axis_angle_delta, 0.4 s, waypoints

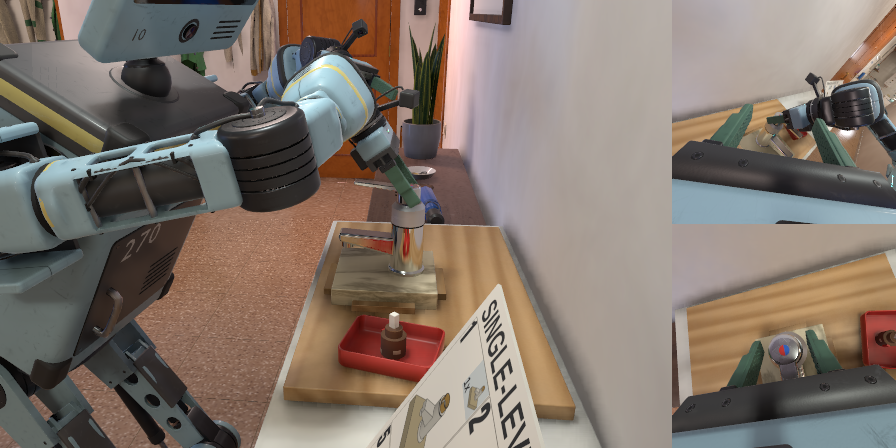R 497 143 192, 57 8 -82, 14 -99 0, 57. L 395 292 339, 69 -68 -23, -63 -73 27, 80. Base. Camera 621 -723 470, -26 90 -36, 96 28 -1

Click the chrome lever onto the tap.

right position: -1.2 -0.2 1.4
base: 0.0 0.0 0.0
